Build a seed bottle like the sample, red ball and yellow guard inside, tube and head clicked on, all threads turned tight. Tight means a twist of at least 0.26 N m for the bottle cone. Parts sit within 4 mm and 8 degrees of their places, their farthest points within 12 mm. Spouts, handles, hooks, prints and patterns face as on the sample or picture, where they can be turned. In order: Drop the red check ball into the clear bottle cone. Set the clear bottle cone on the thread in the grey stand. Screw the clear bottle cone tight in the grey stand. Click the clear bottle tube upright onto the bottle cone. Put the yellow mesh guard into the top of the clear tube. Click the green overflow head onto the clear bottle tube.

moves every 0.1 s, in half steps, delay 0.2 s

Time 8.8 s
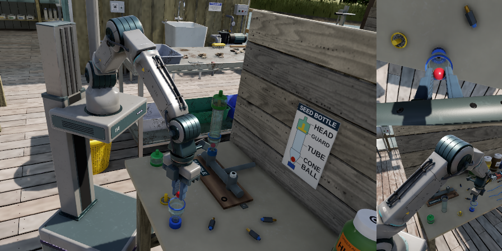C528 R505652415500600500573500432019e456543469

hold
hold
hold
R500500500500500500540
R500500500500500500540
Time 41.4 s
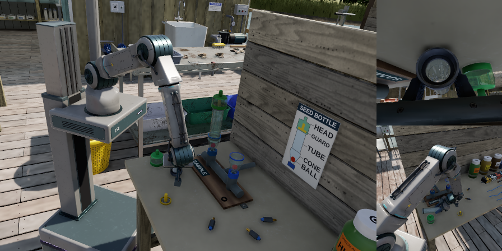C528 R500676490491571570401500487043e477555477

R503456488471500494500
R503462488472500496500
R505466486470500498500
R503468486470500496500
R503470486468500496500
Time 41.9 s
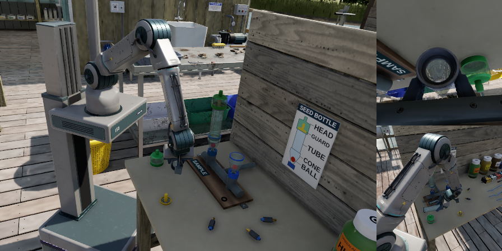C528 R501669487493582557401500488043e474543485

R503472484466500497500
R505472484465500495500
R503474484465500495500
R503476482464500497500
R505478482464500497500
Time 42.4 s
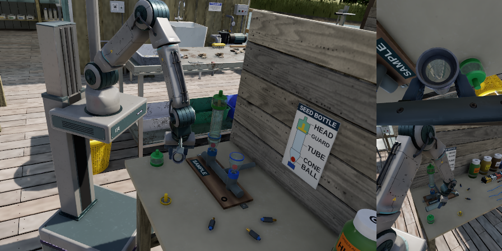C528 R502661483496595530401500488043e471530499

R505480482463500495500
R503482482463500495500
R503484482464500497500
R505486484464500497500
R505490484463500495500
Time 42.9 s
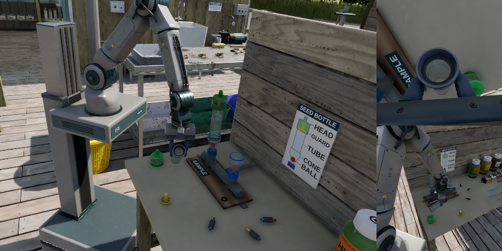C528 R503656478500600498401500488043e469522515

R503492484465500495500
R503494484466500497500
R503494484466500497500
R503496484466500497500
R503498484468500496500
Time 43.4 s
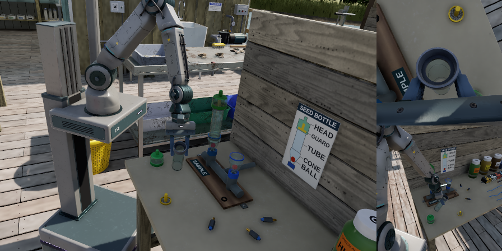C528 R504653473504594466401500487043e475523534

R503500484468502496500
R503502486469502494500
R503502488472500496500
R503502488474500496500
R501502492
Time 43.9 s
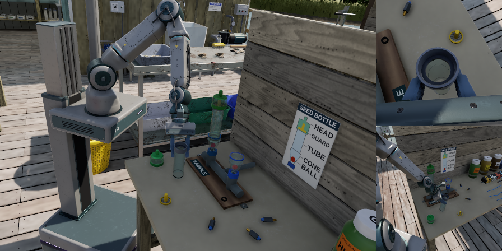C528 R505652469507580441401500488043e484536557

R500502498494500500500
hold
R500500500500500500500
R500500500
R498504500
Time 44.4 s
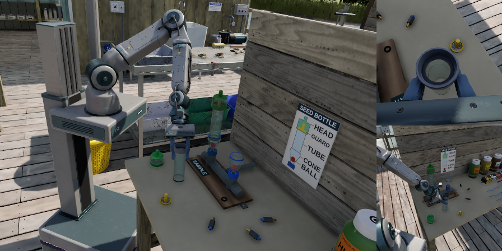C528 R505653468508572431401500488043e488545567

R498506500
R500508500
R500508498
R500500500
hold
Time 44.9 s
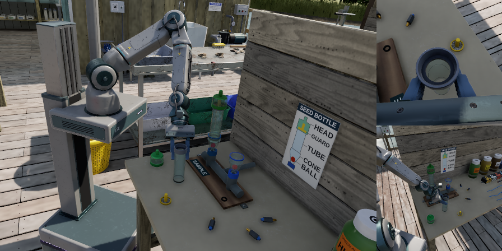C528 R505654468508572431401500488043e489546567

hold
hold
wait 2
R500500500500500500529
hold
hold
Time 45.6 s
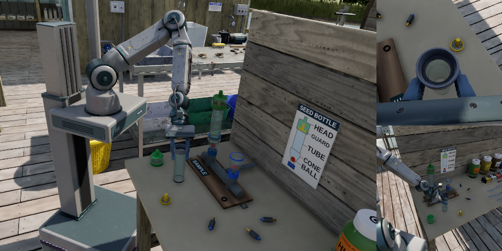C528 R505654468508572431401500488043e489546567

hold
hold
R500496500
R500490502
R499482508502500500500
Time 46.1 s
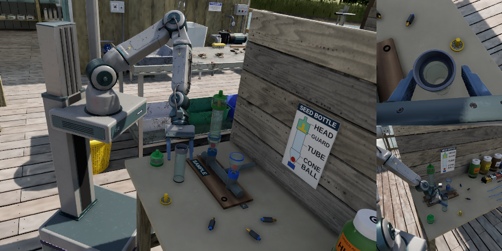C528 R505654468508572431401500488072e489546567

R497476512506500502500
R497470516514500501500
R496464520522500502500
R496464520530500504500
R497468516535500505500
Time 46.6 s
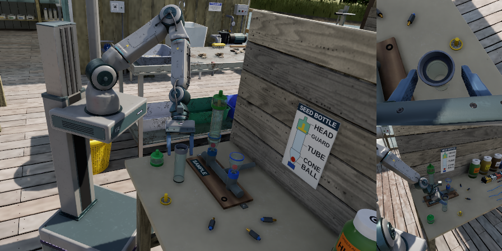C528 R505649470508576435401500488072e484539566

R499472508535500505500
R502470498537500505500
R501468490536500503500
R503466484536500503500
R503470484537498505500
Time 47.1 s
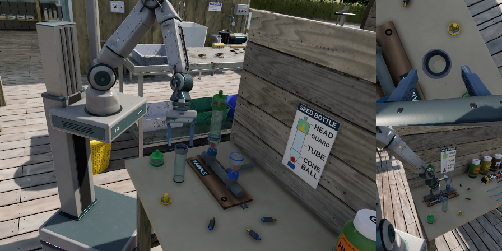C528 R504641474504591460401499488072e469520545

R503476486535498505500
R503488490532500504500
R502498496530500502500
R502502498522500502500
R500502500
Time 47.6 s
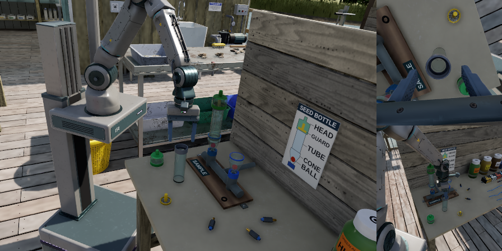C528 R505634470501599490401500487072e462516526

hold
hold
R500502500
R500516500
R500532502
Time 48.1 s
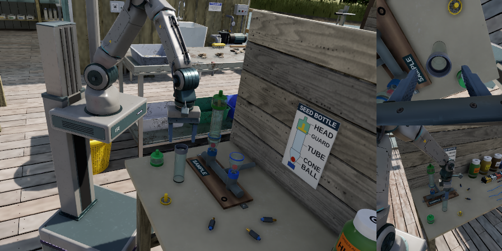C528 R505634470500600500401500487072e463517522

R502546502
R500552500
R500544500
R500530500
R500514500
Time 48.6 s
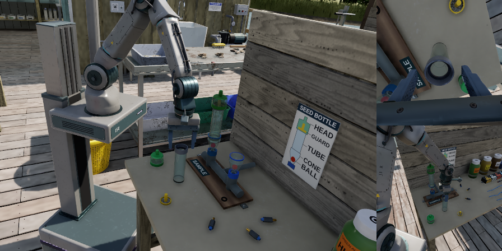C528 R505643470500600500401500487072e468520520

hold
hold
R500500500500500500470
R500500500
hold
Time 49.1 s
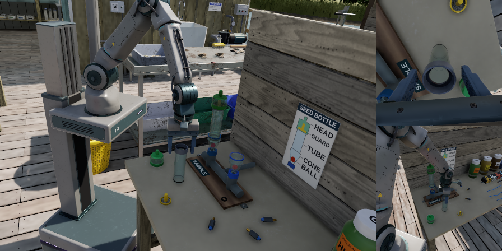C528 R505647470500600500401500487072e470522518

hold
hold
R500500500500500500492
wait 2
R500480500
R504456500
R516428497
R530410494
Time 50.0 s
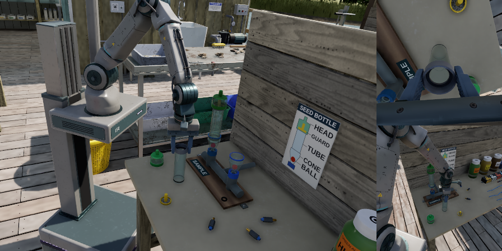C528 R505646470500600500401500488049e470522519

R548402492
R559404489
R571412488
R577418486
R583424486
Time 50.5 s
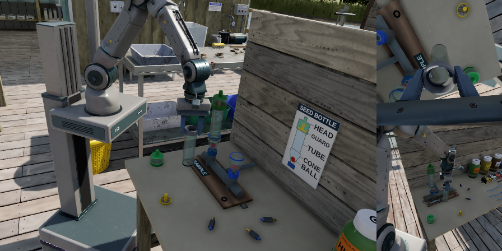C528 R514624468500600500401500488049e464517524

R587428485
R591434483
R595442483
R595458483
R589476485
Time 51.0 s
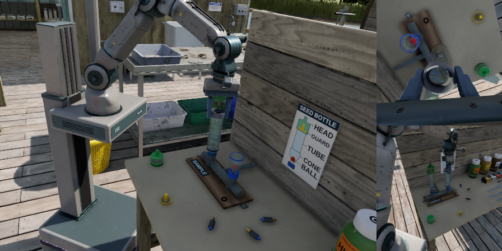C528 R536604465499600500401499488049e472523521

R563502489
R538520493
R516518497
hold
hold
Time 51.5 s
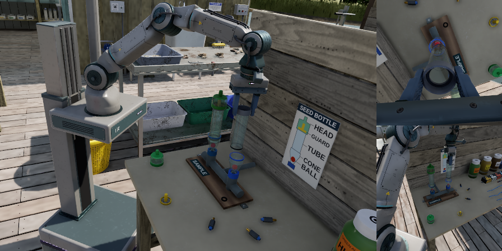C528 R555601461500600500401500488049e484536514

hold
hold
R500514498
R502526496
R502532496
R500528498
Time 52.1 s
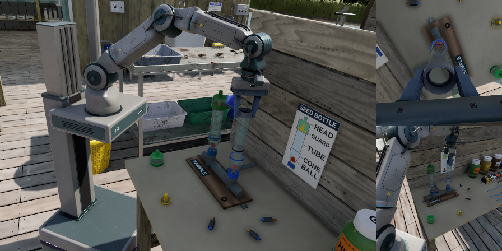C528 R555602461500600500401500488049e485536514

R498526500
R500524502
R500524500
R500522500
R500520500
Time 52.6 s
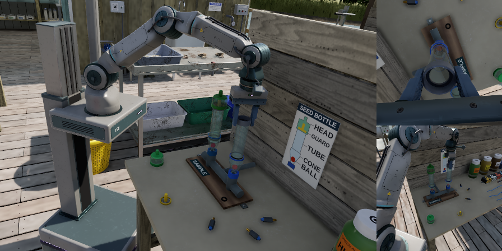C528 R556610461500600500401500488049e486538514

R500520500
R500528500
R502534500
R502534498
hold
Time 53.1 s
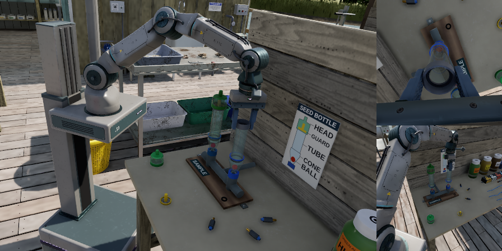C528 R556613461500600500401500487049e486538514

hold
R500520500
R500506500
R500500500
R500496500500500500515
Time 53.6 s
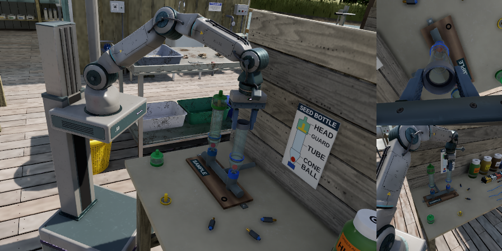C528 R556613461500600499401500488049e486539514

hold
hold
hold
R498496498
R498480500
R498460500
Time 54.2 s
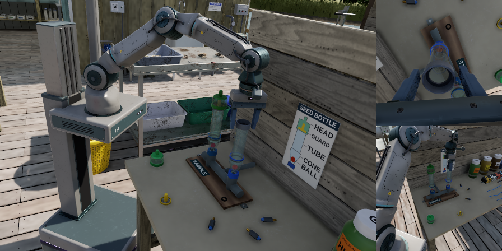C528 R556612461500600499401500488064e486538514

R494438498
R486426495500500500470
R469436488
R448460482
R428496474e463460511
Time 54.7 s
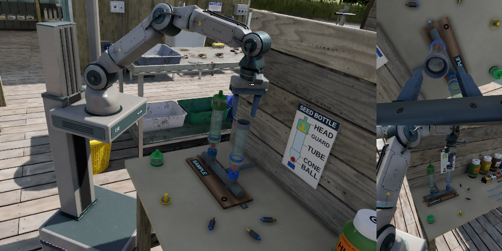C528 R554599460500600499401500487040e484535514

R415524470
R413548471
R416560472
R420570472
R424574472
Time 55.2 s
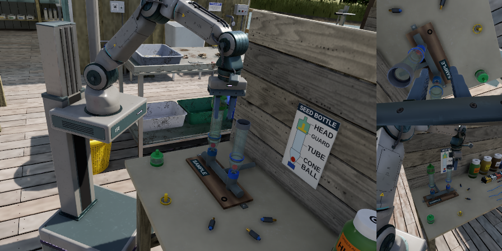C528 R534602453500600500401500487034e474526516

R428576474
R430580475
R434584479
R438586479
R442588478
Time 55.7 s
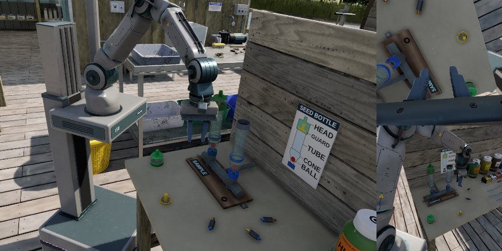C528 R515622447500600500401500487034e469523512

R444590480
R450594482
R455596483
R463596487
R471592488
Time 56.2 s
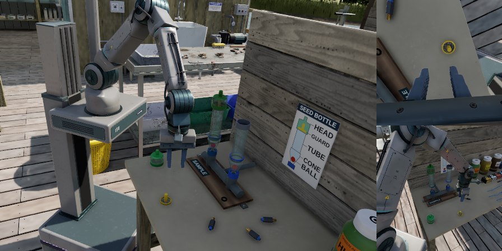C528 R500646442500600500401500487034e471528504

R483576493
R492554497
R498526500
hold
R500500500
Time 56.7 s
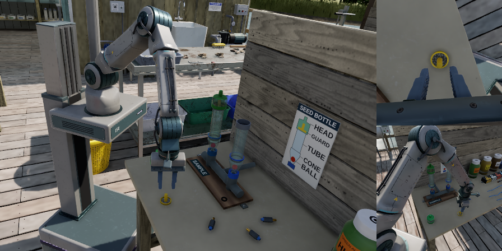C528 R495665440500600500401500487034e475537493

hold
R500502500
R500512500
R500526498
R500538498
R500544498
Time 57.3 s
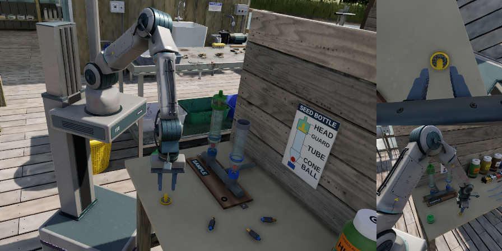C528 R495667440500600500401500487034e475538492

R500536500
R500526500
R500512500
R500504500
hold
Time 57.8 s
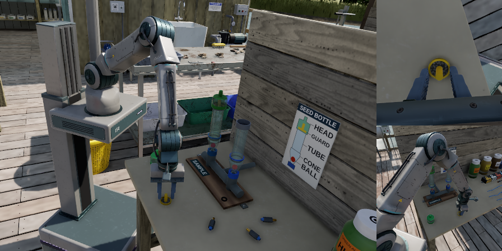C528 R495676440500600500401500488034e477544488

R500500500500500500475
hold
hold
hold
hold
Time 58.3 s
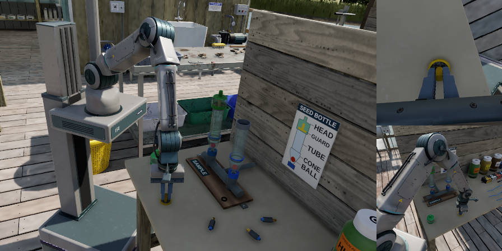C528 R495676440500600500401500487011e477544487

R500500500500500500497
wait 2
R500478502
R500454502
R504424502
R508404503e484448549
R517390507
R523388510
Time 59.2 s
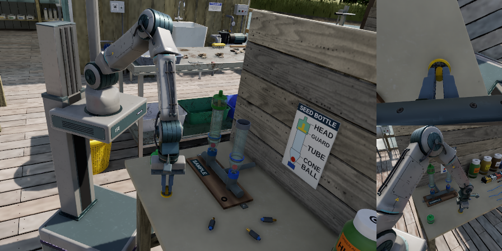C528 R495665440500600500401500488011e475539491

R531390512
R537392513
R546396519
R552400518
R560404519
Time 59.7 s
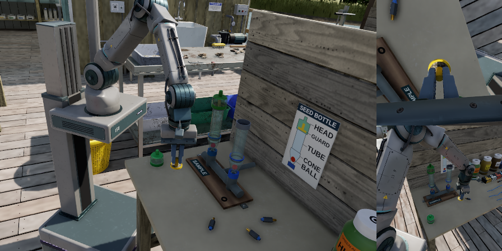C528 R503636442500600499401500487011e470526505

R564408523502500500500
R570414527
R576418526
R582424528
R587430529
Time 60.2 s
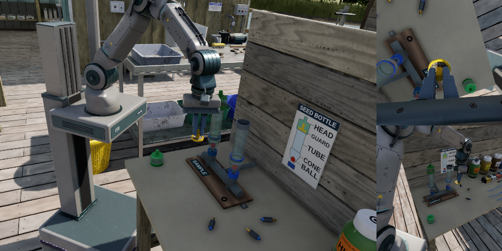C528 R520612448500600500401500487011e468522513

R591438533
R595446535
R597462535
R593480531
R568506521
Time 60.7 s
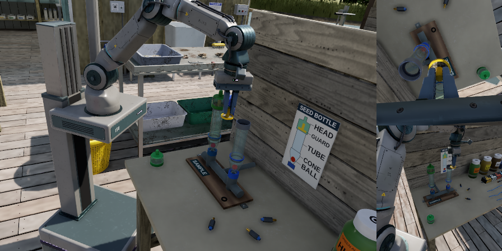C528 R543595456500600500401500487011e475527515

R539522513
R516518505
R504508502
hold
hold
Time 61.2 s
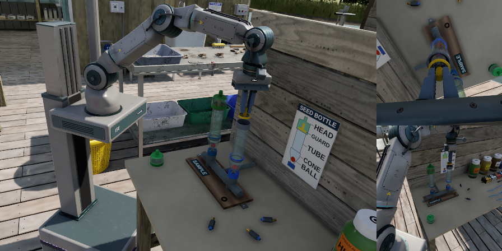C528 R556597461500600500401500487011e484536513

hold
hold
R502514498
R502528498
R502532500
R500524500
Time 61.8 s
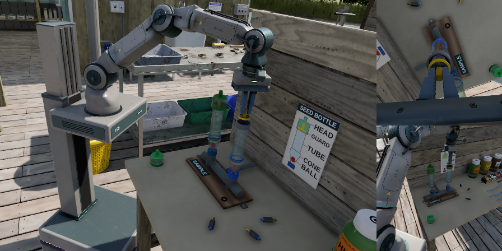C528 R556599460500600500401500487011e484536513

R498520500
R500520500
R502512500
hold
R498500500
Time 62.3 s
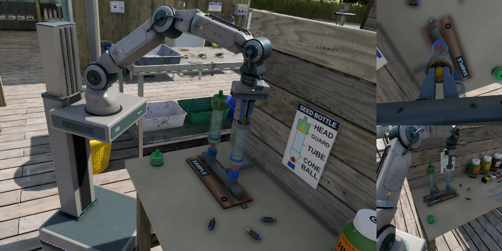C528 R556605460500600500401500488011e485537513

hold
R500500500500500500510
hold
R500498500
R498480500
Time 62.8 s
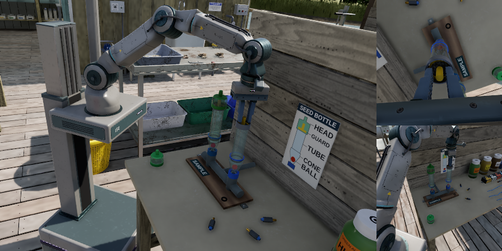C528 R556605460500600500401500487021e485537513

R496460502
R483444507
R465442517500500500540e472462526
R438460531500500500540
R417484543500500500540
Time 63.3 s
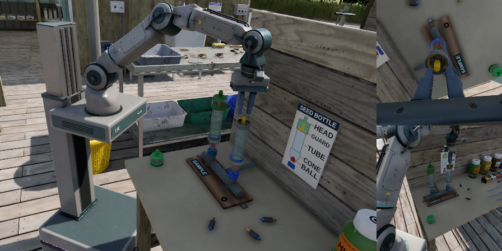C528 R554597461500600500401500488021e483535514

R401508546500500500520
R399522546
R401536548
R405546547
R405552545
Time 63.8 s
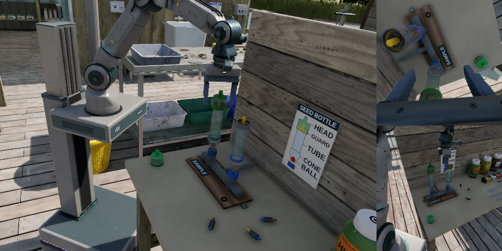C528 R531596472501600500401501487080e466518526

R409556543
R413562543
R415566541
R419572540
R423576536
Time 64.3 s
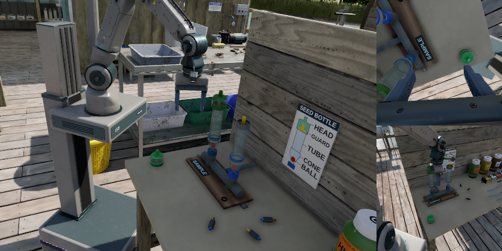C528 R508611484501600500401501487080e447508531

R428582534
R434586531
R440592529
R448596526
R460600521
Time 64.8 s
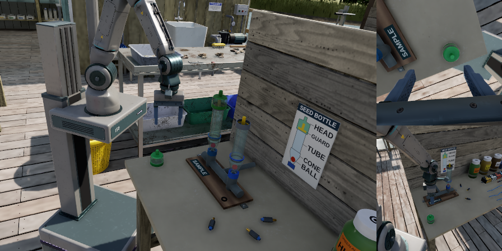C528 R489631493501600500401501487080e442506531

R471598514
R483582507
R492558503
R498528500500500500500
R500508500
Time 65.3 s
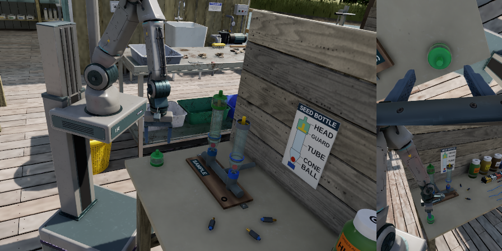C528 R480655497500600500401500488080e458513524

R500500500
hold
R500502500
R502512500
R502528498
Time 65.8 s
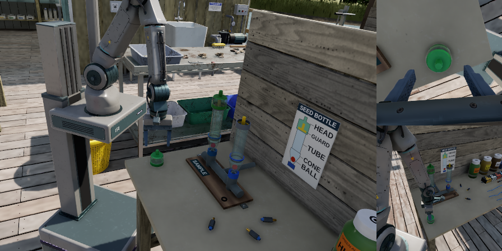C528 R480658497500600500401500488080e461516521

R502550496
R500566498
R500566500
R500554500
R500538500
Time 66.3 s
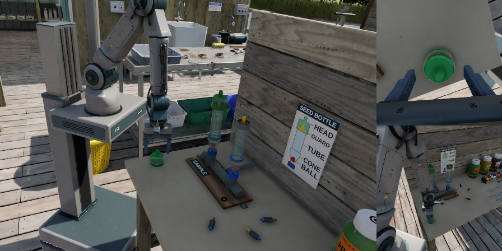C528 R480669497500600500401500488080e467522512

R500526500
R500514500
hold
hold
R500498500500500500471
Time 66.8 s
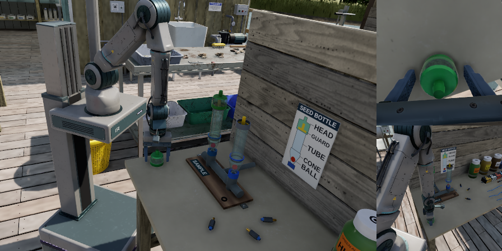C528 R480677497500600500401500488080e472530501

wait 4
R500500500500500500492
hold
hold
R500480500
R502458500
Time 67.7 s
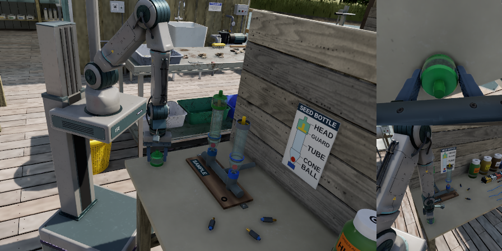C528 R480677497500600500401500488057e472530501

R506426500
R510406497
R517394493
R525394490
R533394483
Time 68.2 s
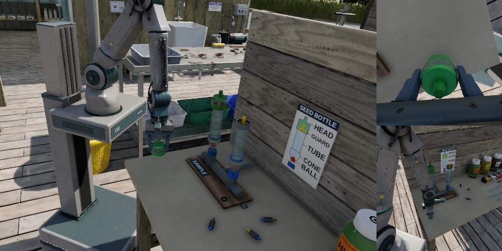C528 R482660497500600500401500488057e465519516

R538396479
R546400476
R552406474
R560410471
R564412469
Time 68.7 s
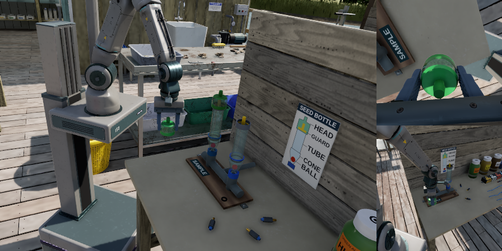C528 R492633492500600500401500488057e449509532

R568414467
R572420466
R575424464
R579428462
R581432460
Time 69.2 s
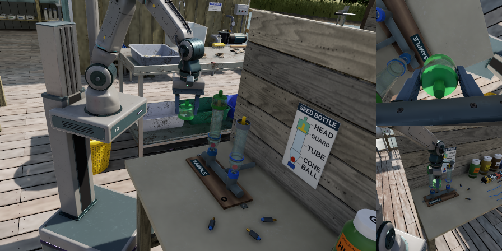C528 R509611483500600500401500488057e448508532

R583438459
R587444457
R591450457
R595458455
R599466454
